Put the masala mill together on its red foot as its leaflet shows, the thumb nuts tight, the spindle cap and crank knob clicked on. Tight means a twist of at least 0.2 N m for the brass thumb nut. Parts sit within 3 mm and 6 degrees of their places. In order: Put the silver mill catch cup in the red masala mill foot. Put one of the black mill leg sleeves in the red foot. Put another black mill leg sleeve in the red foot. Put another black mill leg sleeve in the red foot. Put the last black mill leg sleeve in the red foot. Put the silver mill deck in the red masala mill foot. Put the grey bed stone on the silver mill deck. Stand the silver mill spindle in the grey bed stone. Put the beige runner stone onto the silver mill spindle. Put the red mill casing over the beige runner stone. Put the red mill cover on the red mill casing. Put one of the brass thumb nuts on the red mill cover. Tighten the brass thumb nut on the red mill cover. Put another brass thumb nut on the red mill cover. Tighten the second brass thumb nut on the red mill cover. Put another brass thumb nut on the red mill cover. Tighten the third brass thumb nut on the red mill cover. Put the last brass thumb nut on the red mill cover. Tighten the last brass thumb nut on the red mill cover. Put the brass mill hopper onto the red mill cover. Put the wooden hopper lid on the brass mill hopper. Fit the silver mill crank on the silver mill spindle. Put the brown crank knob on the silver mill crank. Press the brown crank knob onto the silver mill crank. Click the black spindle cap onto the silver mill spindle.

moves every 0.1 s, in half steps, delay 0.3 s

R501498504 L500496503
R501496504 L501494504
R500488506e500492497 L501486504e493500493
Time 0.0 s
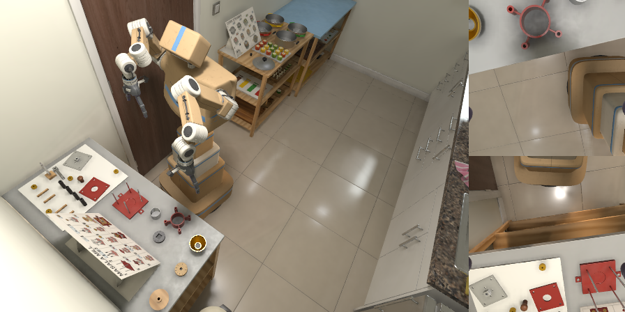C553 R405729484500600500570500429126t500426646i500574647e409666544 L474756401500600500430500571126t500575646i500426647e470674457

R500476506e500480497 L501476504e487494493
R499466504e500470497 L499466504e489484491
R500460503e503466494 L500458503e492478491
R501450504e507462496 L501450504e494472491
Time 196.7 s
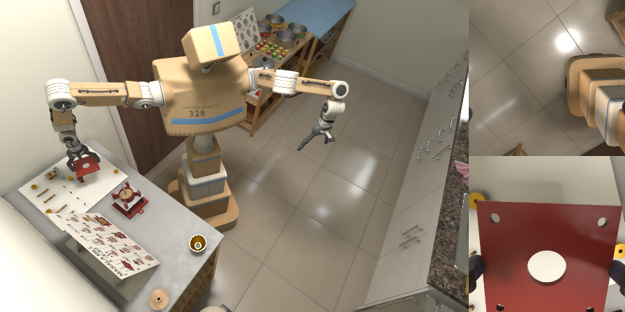C553 R341794438499600500584500555104t500439647i500560647e361672434 L617728442500600500406500465126t500575646i500426647e566654456

R583452453500482497500e550452477
R578454454500484497500e554456475
R581454454500484497500e547456491
R583454456501484499500e530460510
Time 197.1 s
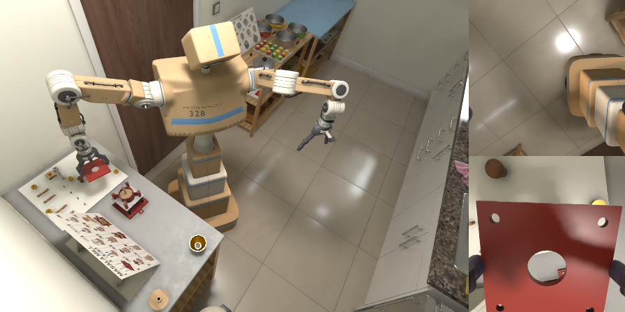C553 R359784427499600500575501566104t500439647i500560647e370660429 L617728442500600500406500465126t500575646i500426647e566654456

R584456454500484500500e514470520
R581462454499484499500e504484516
R578472454499486499500e496504501
R574484456500488500500e492520486
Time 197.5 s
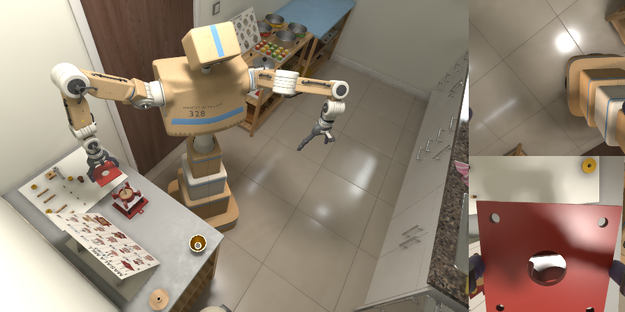C553 R377775416499600501567500575104t500439647i500560647e380650427 L617728442500600500406500465126t500575646i500426647e566654456

R558500465500492500500e490532476
R538516479499494499500
R520532492
R506544500
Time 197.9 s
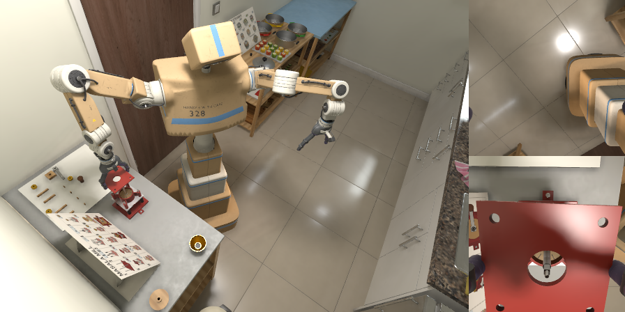C553 R394770406499600500559500581104t500439647i500560647e380649428 L617728442500600500406500465126t500575646i500426647e566654456

R500554503
R500558503
R503548503
R503532503
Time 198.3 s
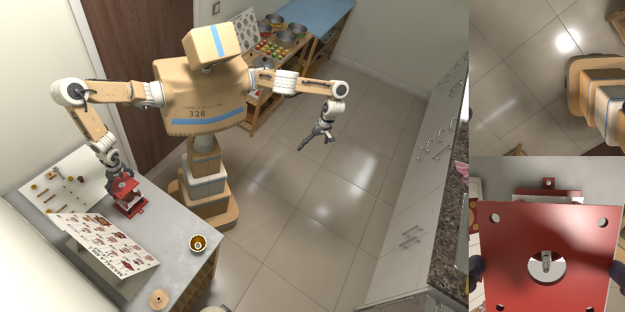C553 R397779404500600500557500582104t500439647i500560647e378657422 L617728442500600500406500465126t500575646i500426647e566654456

R501516504
hold
hold
hold
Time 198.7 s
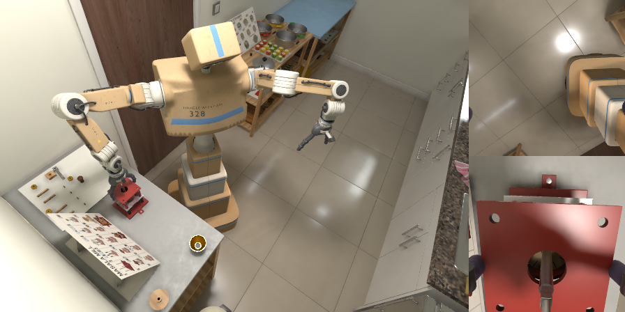C553 R397790404500600500557500582104t500439647i500560647e377668416 L617728442500600500406500465126t500575646i500426647e566654456

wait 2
R500498503
R500500503
R500502503
R501506501
R501506501
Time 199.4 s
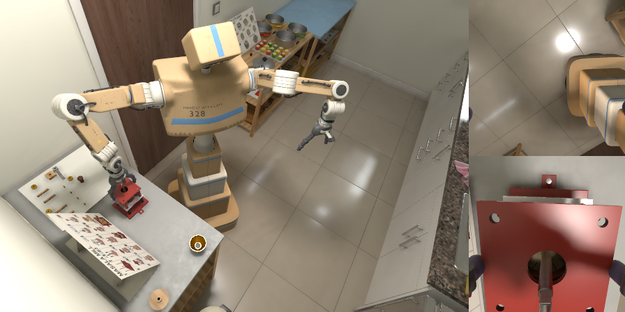C553 R397790404500600500557500582104t500439647i500560647e377669416 L617728442500600500406500465126t500575646i500426647e566654456

R500506503
R501506504
R503508503
R501508501
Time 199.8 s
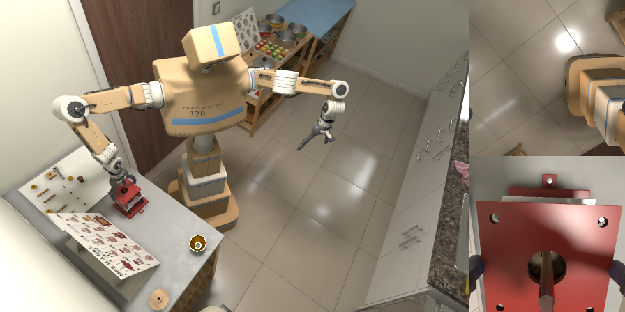C553 R397792404500600500557500582104t500439647i500560647e377671415 L617728442500600500406500465126t500575646i500426647e566654456

R500506503
R500504503
R501500501
R503500503
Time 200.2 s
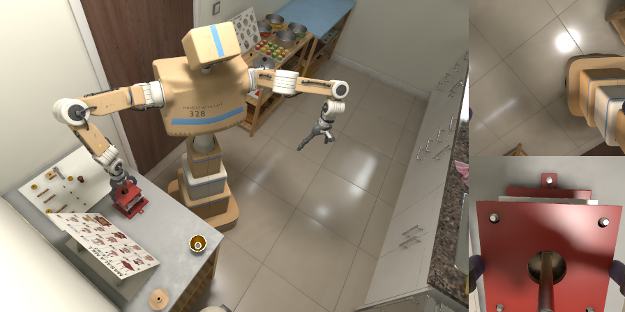C553 R397795404500600500557500582104t500439647i500560647e377673414 L617728442500600500406500465126t500575646i500426647e566654456

hold
R501498501
hold
hold
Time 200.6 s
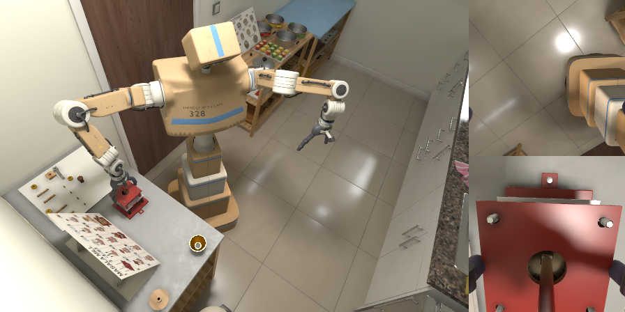C553 R397796404500600500557500582104t500439647i500560647e377674413 L617728442500600500406500465126t500575646i500426647e566654456

R501496501500500500500t500512501i500480501
Rt500504501i500493501
Rt500499500i500501500
Rt500497500i500503500
Rt500495500i500505500
R501498504t500492500i500507500
Rt500495500i500504500
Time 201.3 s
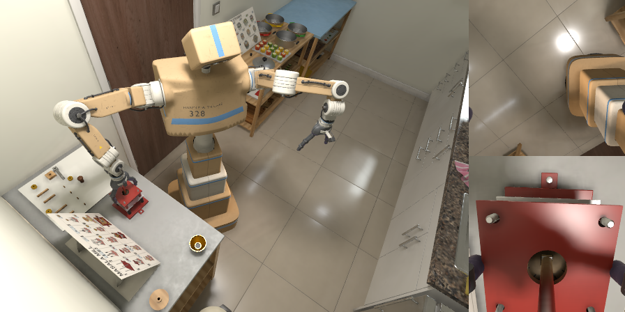C553 R397796404500600500557500582107t500438647i500561647e377675413 L617728442500600500406500465126t500575646i500426647e566654456

hold
hold
hold
hold
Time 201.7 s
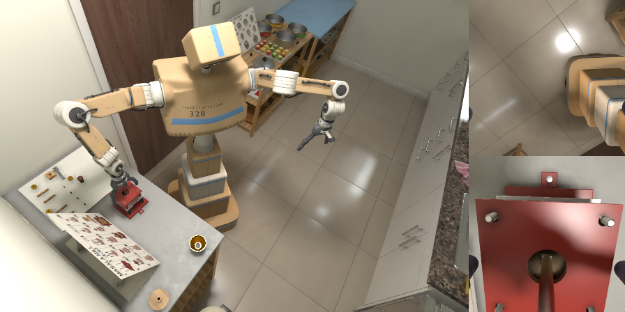C553 R397796404500600500557500582122t500431646i500569647e377675413 L617728442500600500406500465126t500575646i500426647e566654456

hold
R500472503500498500500t500512500i500489500e507474504
R500442503500496500500
R501418501500494500500t500510499i500490499
R501404504500494500500t500505499i500490499
R497412508501494501500t500504500i500489500
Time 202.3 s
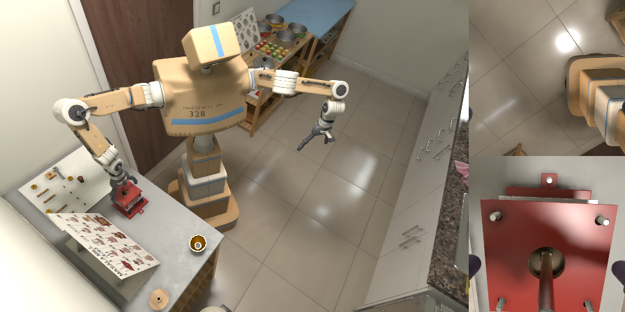C553 R397793404500600500556500583108t500437647i500562647e377672414 L617728442500600500406500465126t500575646i500426647e566654456

R493434513501494501500t500505500i500488500
R487464524500494500500t500506500i500488500
R478496535500494500500t500508500i500488500e490492518
R468526551501494501500t500508500i500488500
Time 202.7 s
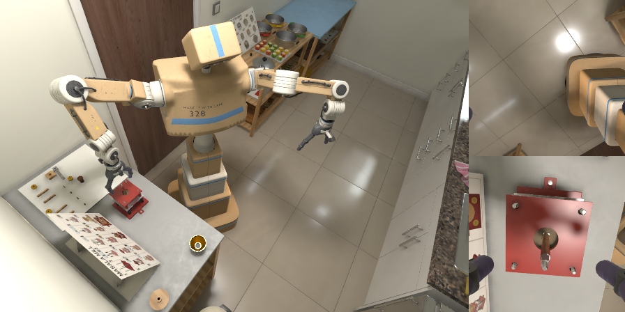C553 R397775404500600500552500585087t500446646i500549647e377657423 L617728442500600500406500465126t500575646i500426647e566654456

R461548563501492501500t500508500i500488500
R457560567500492500500t500508500i500490500
R455564569500490500500t500509500i500495500
R455566572500490500500t500512500i500496500
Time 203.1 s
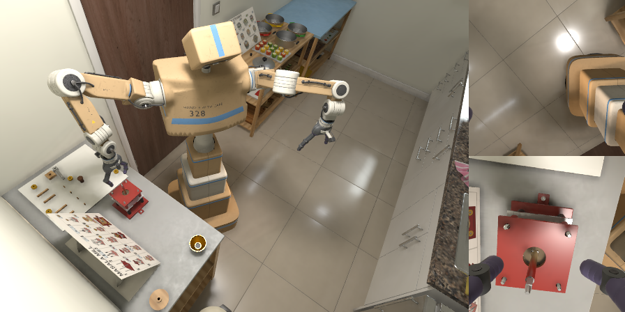C553 R391776413500600500548500588064t500455646i500535647e374654429 L617728442500600500406500465126t500575646i500426647e566654456

R457564573499490501500t500508500i500499500
R455566574499490501500t500503499i500492498
R455566574500492500500t500504500i500499500
R455564572501492501500t500506499i500493498
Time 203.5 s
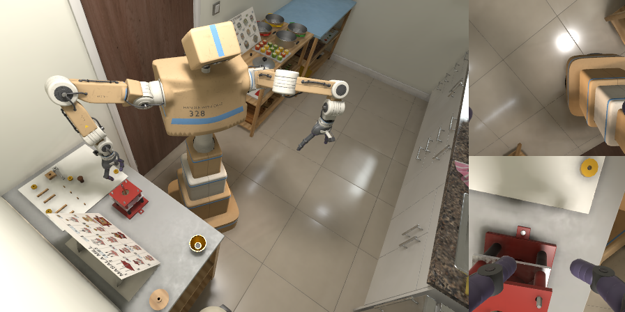C553 R382791428501600500542499591044t500467646i500528647e364666433 L617728442500600500406500465126t500575646i500426647e566654456

R460560567500492503500t500503501i500503501
R467548555499494501500t500501500
R477532539i500504501
R488516522
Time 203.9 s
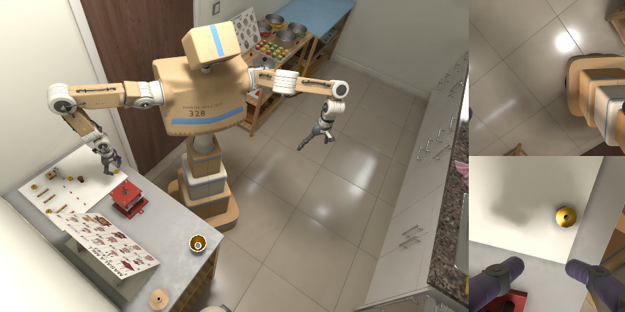C553 R371807443500600501536499593033t500473646i500523646e358680436 L617728442500600500406500465126t500575646i500426647e566654456

hold
hold
hold
hold
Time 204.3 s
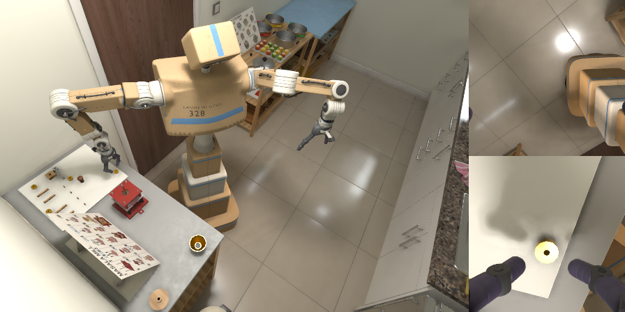C553 R367813450500600500534500594037t500473646i500526647e355689438 L617728442500600500406500465126t500575646i500426647e566654456

hold
R500514503
R501532501
R501536501
R501534501
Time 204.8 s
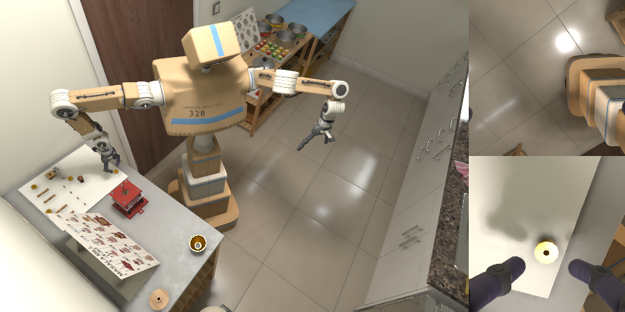C553 R367813450500600500534500594037t500473646i500527647e355689438 L617728442500600500406500465126t500575646i500426647e566654456

R501520501
hold
hold
hold
